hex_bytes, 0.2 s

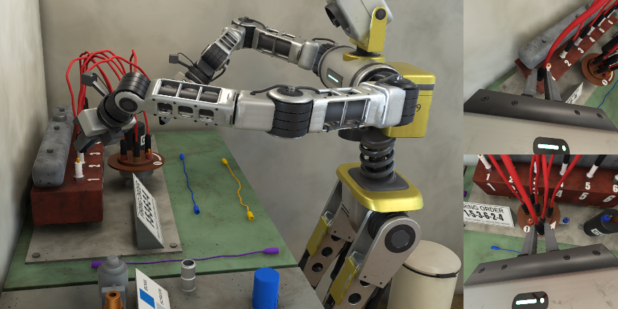R -164 414 1370, -62 74 -26, -50 -11 86, 15. L -297 387 1059, -59 66 45, 65 6 76, 15. Base. Camera 608, 2 35 94, 100 -4 0

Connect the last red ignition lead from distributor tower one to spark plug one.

8657029677DA901928FF08958A594880D90E77CFF4800800800
